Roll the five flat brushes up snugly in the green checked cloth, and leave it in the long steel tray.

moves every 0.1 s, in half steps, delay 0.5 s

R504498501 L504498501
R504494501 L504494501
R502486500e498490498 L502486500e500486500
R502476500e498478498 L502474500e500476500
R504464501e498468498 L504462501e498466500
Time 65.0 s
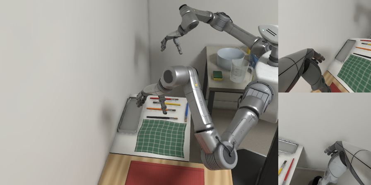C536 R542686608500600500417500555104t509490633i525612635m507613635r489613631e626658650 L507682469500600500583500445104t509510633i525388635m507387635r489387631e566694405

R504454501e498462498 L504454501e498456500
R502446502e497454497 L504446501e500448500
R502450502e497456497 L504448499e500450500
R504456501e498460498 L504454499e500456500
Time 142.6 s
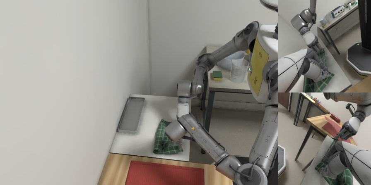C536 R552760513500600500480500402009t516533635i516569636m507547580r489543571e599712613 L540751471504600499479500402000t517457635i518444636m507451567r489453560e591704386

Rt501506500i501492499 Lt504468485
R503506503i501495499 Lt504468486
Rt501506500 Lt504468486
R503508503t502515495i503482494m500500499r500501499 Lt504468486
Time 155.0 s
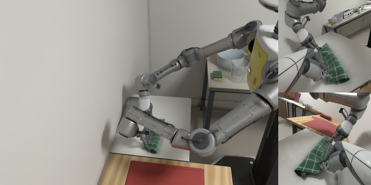C536 R504755524522598495480499402000t518545635i517559637m507548568r489546560e571692596 L496755482521598496480500402000t517457635i518443636m507451567r489453560e555694423

Rt504532485 Lt504469486
Rt503530487i506468485 Lt504471487i506530486
R503498503t501512494i503485494m500499504r500499503 L500498500t500488494i502512494m500501504r500502503
R503498505t497483499i500514500m500499506r500498508 L500496498t497515500i499484501m500502508r500503507
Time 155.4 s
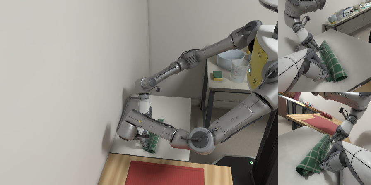C536 R504759525521598495480500402000t518545635i517559637m507548568r489546560e571694593 L495759482520598496480500402000t517457635i518443636m507451567r489453560e555695426

R501498506t494467500i498532500m500498509r500499508 L499496496t495531499i499468499m500501507r500502506
R502496508t494465499i498532498m500498506r500499506 Lt495532499i499467499m500500504r500502507
R501496506t497480499i499522498m500499504r500499504 L502496498t497518499i499481499m500500502r500501505
R501498504t499494499i500506498m499501503r500499503 L501496496m499500505
R503496503i500499500 L499496496
R503496505t500501500m500501502 L499496496i500501500m500500503
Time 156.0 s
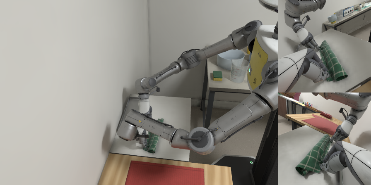C536 R504759525520598495480500402000t517544634i518560636m507547572r489545564e571694593 L495759482520598496480500402000t517458634i518441636m507453572r489455563e555695426

R501498506
R501492506 L502492498
R505472503501500506500 L503474497501500506500
R509456502504506509500 L509458494500494510500
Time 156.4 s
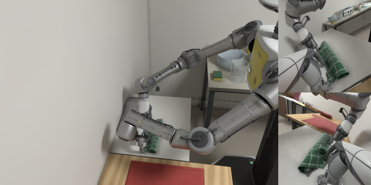C536 R504759526521598495480500402042t512511634i516593635m507546578r489543571e571694594 L494759481520598496480500402041t512488634i516410635m507453577r489457571e555695426

R517456504506520509500 L516456490500478510500
R523464503506538509500 L521464491500460510500
R523476503506554507500 L519478492498446509500
R521486501505562505500 L517488492497438505500
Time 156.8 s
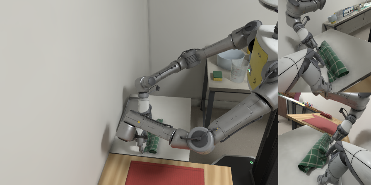C536 R504759527521598495480500402040t512512634i516590635m507547580r489543571e572693595 L494758480520598496480500402040t512488634i516410635m507453580r489457571e554694426

R519492502505566505500 L517492492497434505500
R519492502503568505500 L519492494497432507500
R522492499503568505500 L521492493497432507500
R522494499505568505500 L523494493497432507500
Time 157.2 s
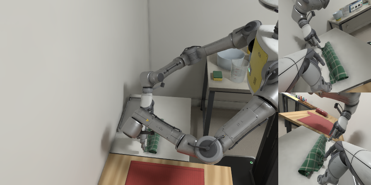C536 R506750528513599497465502406040t512512634i516590635m507547580r489543571e576694605 L496750479513599498496498400040t512488634i516411635m507453580r489457571e561697413

R523496501507568505500 L521494493497432507500
R521496501507566505500 L521496493495434507500e549558528
R521496501507566505500 L521496493495436507500e544558541
R521496501507562503500 L519496494495440505500
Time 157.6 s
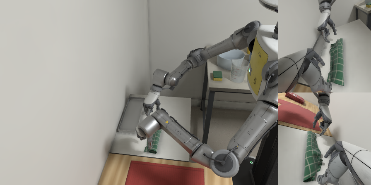C536 R510747528508600496424503435040t512512634i516590635m507547580r489543571e586703610 L499748477509600500544496410040t512488634i516411635m507453580r489457571e574703402

R518496500507550503500 L516496496497450503500
R512498499506536501500 L512498497497464503500
R506500501504518499500 L506500499497480503500
L502500502
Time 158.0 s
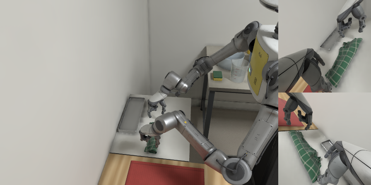C536 R514746528503600496402502480040t512512634i516590635m507547580r489543571e594715601 L503746475504600502582498443040t512488634i516411635m507453580r489457571e586714403

hold
R502498502502500500500
hold
hold
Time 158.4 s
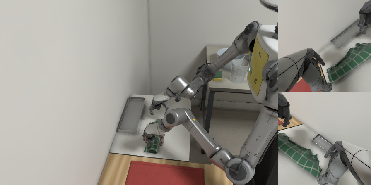C536 R517745528500600499402500518040t512512634i516590635m507547580r489543571e596721590 L506745473500600501597500478040t512488634i516411635m507453580r489457571e593723410

R499520504 L497518505
R497542507 L491540506500502498500
R497550507 L491548506
R499546506e512506506 L495546505
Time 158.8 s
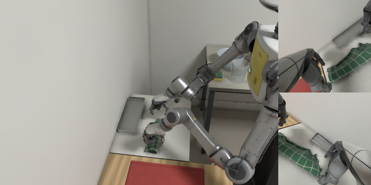C536 R517745528500600500402500520040t512512634i516590635m507547580r489543571e596721589 L506745473499600500598501480040t512488634i516411635m507453580r489457571e593723412

R501540504e510504506 L499540504
R502530502498500502500 L500530502
R502516502 L502516502
hold
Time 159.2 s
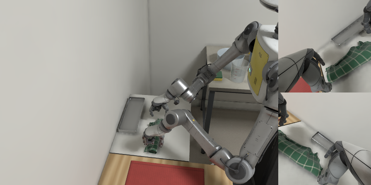C536 R517750529501600500402500520040t512512634i516590635m507547580r489543571e597722589 L505750474500600500598500480040t512488634i516411635m507453580r489457571e593724413

hold
hold
Rt500501500i500496500 Lt500499500i500504500
Rt500502500i500494500 Lt500497500i500505500
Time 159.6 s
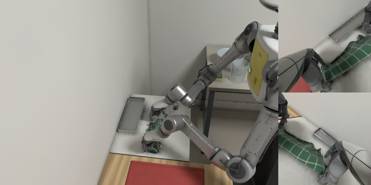C536 R516759530500600500402500520040t512512634i516590635m507547580r489543571e600723590 L504759475501600500598499480040t512488634i516411635m507453580r489457571e595726414

Rt500502500 Li500505500
Rt500502500i500495500 Li500505500
Rt500502500i500495500 Lt500498500i500505500
Rt500502500 Li500505500
Rt500502500i500496500 Lt500498500i500505500
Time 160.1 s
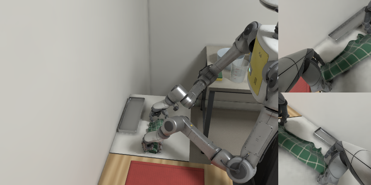C536 R516760530500600500402500520040t512512634i516589635m507547580r489543571e600723590 L504760475500600500598500480040t512488634i516411635m507453580r489457571e596726414

Rt500503500i500496500 Lt500497500i500505500
Rt501504500i500496500 Li501505500
R502498500t501504500i500496500 Lt501496500i501505500
Rt501504500i500496500 Li500505500
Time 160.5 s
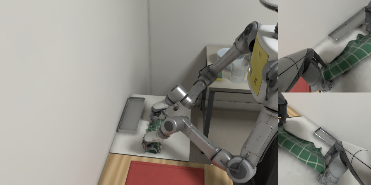C536 R516760530500600500402500520034t513514634i516582635m507547580r489543571e600723590 L504760475500600500598500480035t513485634i516416635m507453580r489457571e596726414

Rt501504500i500496500 Lt501496500i500505500
Rt501504500i500496500 Lt501496500i500506500
Rt501504500i500496500 Lt501496500i500506500
Rt501504500i500496500 Lt501496500i500506500
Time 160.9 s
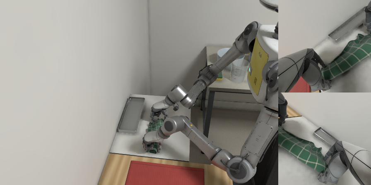C536 R516760530500600500402500520028t513518634i516577635m507547580r489543571e600723590 L504760475500600500598500480030t513483634i516420635m507453580r489457571e596726414

Rt501504500i500496500 Lt501496500i501507499
Rt501504500i500496500 Lt501496500i501507499
Rt500504500i500496500 Lt501496500i501506500
Rt500504500i500495500 Lt501496500
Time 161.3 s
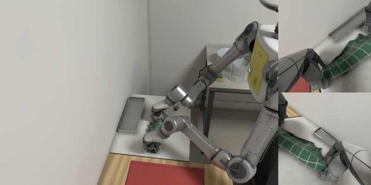C536 R516760529500600500402500520021t514523634i517573635m507547580r489543571e600723590 L504760475500600500598500480023t514478634i516425636m507453580r489457571e596726414

Rt501504500i501495500 Lt501496500i500505500
Rt501504500i501495500 Lt500496500i500507499
Rt501504500i501495500 Lt501496500
Rt500504500i500495500 Lt501496500i501505500
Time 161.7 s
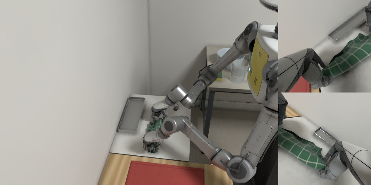C536 R516760529500600500402500520014t515527634i517568635m507547580r489543571e600723590 L504760475500600500598500480015t515473634i517432635m507453580r489457571e596726414

Rt500504500i500495500 Lt501496500i501504500
Rt501504500i501494499 Lt501496500i501505500
Rt501505500i501494498 Lt501496500i501506499
Rt501505500i501495498 Lt501495500i501506499
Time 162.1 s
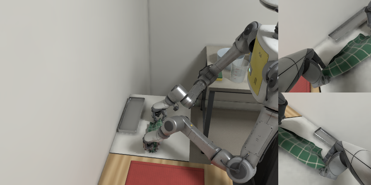C536 R516760529500600500402500520007t515532634i517562636m507547580r489543571e600723590 L504760475500600500598500480007t515469634i517437636m507453580r489457571e595726414

Rt501505500i500497499 Lt501495500i501506498
Rt501506500i500498500 Lt501495500
Rt501507500 Lt501494500
Rt502508499i501496499 Lt501493498
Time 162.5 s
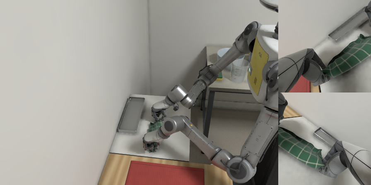C536 R516760529500600500402500520000t516536634i518557636m507547580r489543571e600723590 L504759475500600500598500480001t516464634i518441636m507453580r489457571e595726414

Rt502510499 Lt502483494i502515494m500500497r500499498
Rt501511497i501493498 Lt503474489i504525489r500500497
Rt503521493i503483494m500500497r500500497 Lt503472488i505527487m500500496r500500497
Rt504530488i505474488 Lt503472488m500500497r500500497
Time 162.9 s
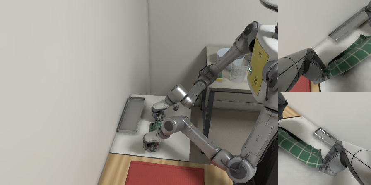C536 R517760529500600500402500520000t516538635i518555635m507547580r489543571e600723590 L504760475500600500598500480000t516462635i518444636m507453580r489457571e595726414

Rt504531486i504471486m500500496r500500497 Lt503472488m500500497r500500497
Rt504530487i502472486m500500497r500500497 Lt503472488m500500497r500500497
Rt504531487m500500497r500500497 Lt503472488m500500497r500499497
Rt504531487m500500497r500500497 Lt503472488m500500497r500499497
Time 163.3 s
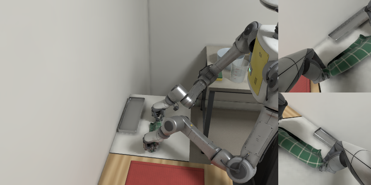C536 R517759529500600500402500520000t517540636i518556636m507547580r489543571e600723590 L504760475501600500598499480000t517461635i518445635m507453578r489456569e595726414

Rt504531487m500500497r500501497 Lt503472488m500500497r500499497
Rt504531487m500500497r500501497 Lt503472488m500500497
Rt504531487m500500497r500501497 Lt503472488m500499497r500499498
Rt504531487m500500497 Lt503472488
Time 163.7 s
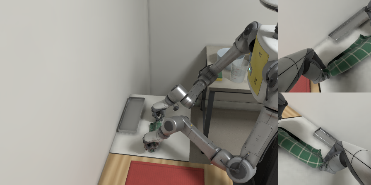C536 R516759529500600500402500520000t517541636i518555636m507547576r489543568e600723590 L504760475501600500598499480000t517461635i518445635m507453574r489456565e595726414

Rt504531487m500501497r500501498 Lt503472488m500499499r500498499
R500496502t504531487 L500496500t503472488
R497480503t504531487r500502499 L498478500t503472488
R490460502t504531487m500501499 L495458503t503472488
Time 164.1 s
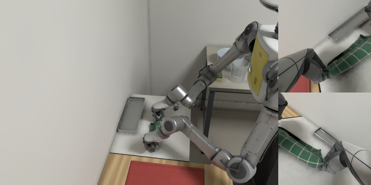C536 R516759529500600500402500520000t517541636i518555636m507547572r489544563e600723590 L504760475500600500598500480000t517461635i518446635m507453570r489455562e595726414

R488446503t504531487 L495448503t503472488
R489446505t504531487 L494448501t503472488
R495468503t504531487 L497466503t503472488
Rt504531487 L500486502t503472488
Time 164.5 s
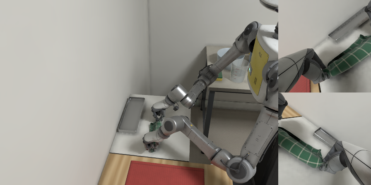C536 R516759529500600500402500520000t517541636i518555636m507548568r489545561e600723590 L504759475501600500598499480000t517461635i518446635m507452568r489453560e595726414

Rt504531487 Lt503472488
Rt504531487 Lt503472488
Rt504531487 Lt503472488
Rt504531487 Lt503472488
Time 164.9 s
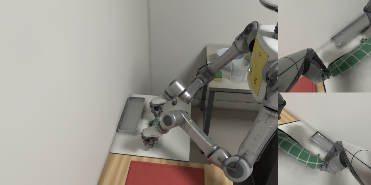C536 R514750530500600500402500520000t517541636i518555636m507549568r489547560e596721590 L502750475500600500598500480000t517461635i518446635m507452568r489453560e591724414

Rt504531487 Lt503472488
Rt504531487 Lt503472488
Rt504531487 Lt503472488
Rt504531487 L502498502t503472488
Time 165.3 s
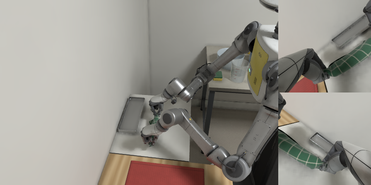C536 R513749530500600500402500520000t517541636i518555636m507549568r489547560e595720590 L502748475500600500598500480000t517461635i518446635m507452568r489453560e590723414

Rt504531487 Lt503472488
Rt504531487 Lt503472488
Rt504531487 Lt503472488
Rt504531487 Lt503472488
R502496500t504531487 Lt503472488
Rt504531487 Lt503472488
R502498502t504531487 Lt503472488
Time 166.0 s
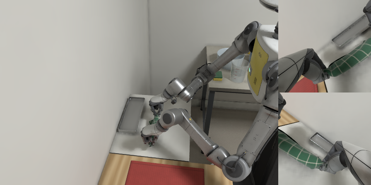C536 R513749530500600500402500520000t517541636i518555636m507549568r489547560e595720590 L502748475500600500598500480000t517461635i518446635m507452568r489453560e590723414

Rt504531487 Lt503472488
R502498502t504531487 Lt503472488
Rt504531487 Lt503472488
Rt504531487 Lt503472488
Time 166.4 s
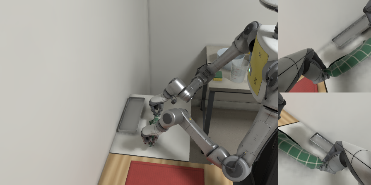C536 R513748530500600500402500520000t517541636i518555636m507549568r489547560e595720590 L502748475500600500598500480000t517461635i518446635m507452568r489453560e590723414

Rt504531487 Lt503472488
Rt504531487 Lt503472488
Rt504531487 Lt503472488
Rt504531487 Lt503472488
Rt504531487 Lt503472488
Rt504531487 Lt503472488
Rt504531487 Lt503472488
Rt504531487 Lt503472488
Rt504531487 Lt503472488
Rt504531487 Lt503472488
Rt504531487 Lt503472488
Rt504531487 Lt503472488
Rt504531487 Lt503472488
Rt504531487 Lt503472488
Rt504531487 Lt503472488
Rt504531487 Lt503472488
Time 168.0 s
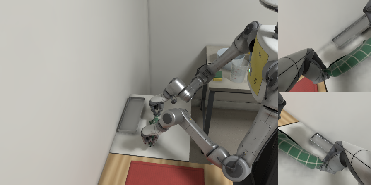C536 R513748530500600500402500520000t517541636i518555636m507549568r489547560e595720590 L502748475500600500598500480000t517461635i518446635m507452568r489453560e590723414

Rt504531487 Lt503472488
Rt504531487 Lt503472488
Rt504531487 Lt503472488
Rt504531487 Lt503472488
Rt504531487 Lt503472488
Rt504531487 Lt503472488
Rt504531487 Lt503472488
Rt504531487 Lt503472488
Rt504531487 Lt503472488
Rt504531487 Lt503472488
Rt504531487 Lt503472488
Rt504531487 Lt503472488
Rt504531487 Lt503472488
Rt504531487 Lt503472488
Rt504531487 Lt503472488
Rt504531487 Lt503472488
Rt504531487 Lt503472488
Rt504531487 Lt503472488
Rt504531487 Lt503472488
Rt504531487 Lt503472488
Rt504531487 Lt503472488
Rt504531487 Lt503472488
Rt504531487 Lt503472488
Rt504531487 Lt503472488
Rt504531487 Lt503472488
Rt504531487 Lt503472488
Rt504531487 Lt503472488
Rt504531487 Lt503472488
Rt504531487 Lt503472488
Rt504531487 Lt503472488
Rt504531487 Lt503472488
Rt504531487 Lt503472488
Rt504531487 Lt503472488
Rt504531487 Lt503472488
Rt504531487 Lt503472488
Rt504531487 Lt503472488
Rt504531487 Lt503472488
Rt504531487 Lt503472488
Rt504531487 Lt503472488
Rt504531487 Lt503472488
R501498504t504531487 L501498504500500502500t503472488
R496498526t504531487e499492521 L498498525t503472488
R490498547500500502500t504531487e502490536 L494498546498500502500t503472488
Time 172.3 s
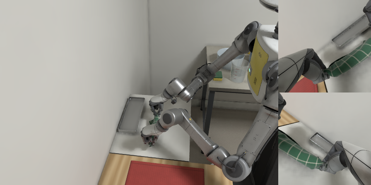C536 R513748530500600500402500520000t517541636i518555636m507549568r489547560e595720590 L502748475500600500598500480000t517461635i518446635m507452568r489453560e590723414

R488500564500498502500t504531487e508490545 L490498564498498502500t503472488
R488500571500498502500t504531487e513490548 L489500570501498504500t503472488
R486498571500498502500t504531487e513488548 L490500572t503472488
R487498569501498504500t504531487e513488546 L489498570501498504500t503472488
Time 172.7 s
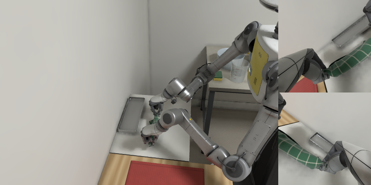C536 R513748531500600500402500520000t517541636i518555636m507549568r489547560e595720590 L502748476500600500598500480000t517461635i518446635m507452568r489453560e590723414

R485498569t504531487e515486546 L489498568t503472488
R486498571t504531487 L489500568501498504500t503472488
R486500571500498502500t504531487 L489500570t503472488
R485500569501498504500t504531487 L487500569501498504500t503472488e475490553
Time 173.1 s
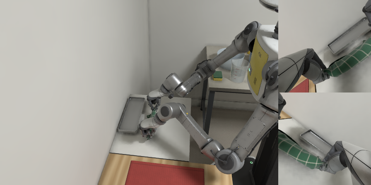C536 R510749545499600501402498519000t517541636i518555636m507549568r489547560e597718599 L499749490498600500598502480000t517461635i519446635m507452568r489453560e586724424

R475498561501498506500t504531487 L477500561501498506500t503472488
R462498550500500508500t504531487 L464500547502500508500t503472488
R448500532500500510500t504531487 L449500530502500510500t503472488
R438504516503500512500t504531487 L438502516503500512500t503472488e462472513
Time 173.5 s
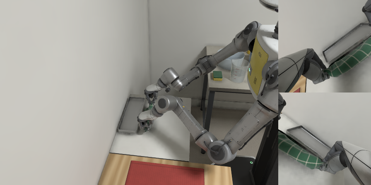C536 R506749560497600501402497518000t517541636i518555636m507549568r489547560e601715609 L496749505496600500598504482000t517461635i519446635m507452568r489453560e582724436

R436514508503500512500t504531487 L436514508503500512500t503472488e459466499
R442524505503500512500t504531487 L441524503503500512500t503472488e471474507
R458530504502500510500t504531487 L457528502504500509500t503472488
R474528502502500508500t504531487 L474528502504500507500t503472488
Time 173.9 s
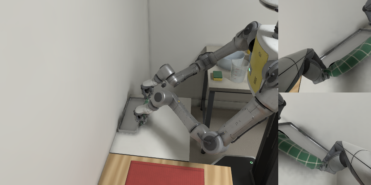C536 R499749573493600501402493517000t517541636i518555636m507549568r489547560e602712616 L489750518492600501598508482000t517461635i519446635m507452568r489453560e576722447

R488516501t504531487 L488516501t503472488
Rt504531487 L497504497t503472488
Rt504531487 L501500496t503472488
Rt504531487 Lt503472488
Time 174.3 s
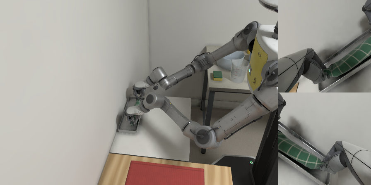C536 R485754576486599503403485517000t517541636i518555636m507549568r489547560e597711612 L476754521485599501597515483000t517461635i518445635m507452568r489453560e569716450

Rt504531487 Lt503472488
Rt504531487 Lt503472488
R502498498t504531487 L502498498t503472488
R501498496t504531487 L501498496t503472488
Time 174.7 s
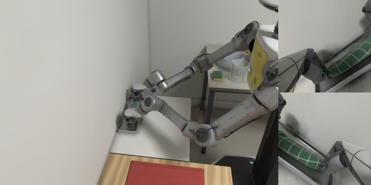C536 R482757576483599504403483517000t517541636i518555636m507549568r489547560e596712609 L473757521483598503597517483000t517461635i519445635m507452568r489453560e568715452

Rt504531487 Lt503472488
Rt504531487 Lt503472488
Rt504531487 Lt503472488
Rt504531487 Lt503472488
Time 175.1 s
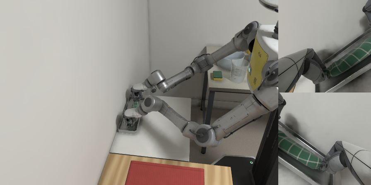C536 R482757576483598504403483517000t517541636i518555636m507549568r489547560e596712609 L473757521483598503597518483000t517461635i519445635m507452568r489453560e569715452

Rt504531487 Lt503472488
Rt504531487 Lt503472488
Rt504531487 Lt503472488
Rt504531487 Lt503472488
Rt504531487 Lt503472488
Rt504531487 Lt503472488
Rt504531487 Lt503472488
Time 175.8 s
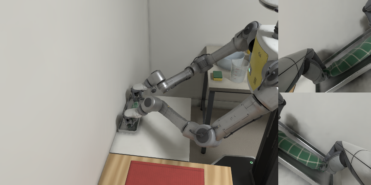C536 R482757576483598504403483517000t517541636i518555636m507549568r489547560e596712609 L473757521483598503597518483000t517461635i519445635m507452568r489453560e569715452

Rt504531487 Lt503472488
Rt504531487 Lt503472488
Rt504531487 Lt503472488
Rt504531487 Lt503472488
